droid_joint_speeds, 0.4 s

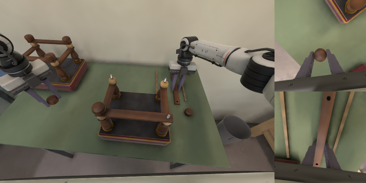R joints 80 20 -101 39 -80 85 -155, 569 -243 16, -21 2 -98, -11 -99 0, 27. L joints 101 69 -105 106 -88 84 -90, 429 360 131, 0 0 -100, 80 -60 0, 41. Torso joints 377. Base. Camera 145 -2 539, 62 -2 -79, -3 -100 0

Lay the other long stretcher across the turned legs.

[0.23, 0.12, -0.03, 0.29, 0.08, 0.14, 0.23, 1.00, 0.01, 0.00, 0.00, 0.00, 0.01, 0.01, 0.00, 0.76, -0.005, 0.000, 0.000, 0.000]
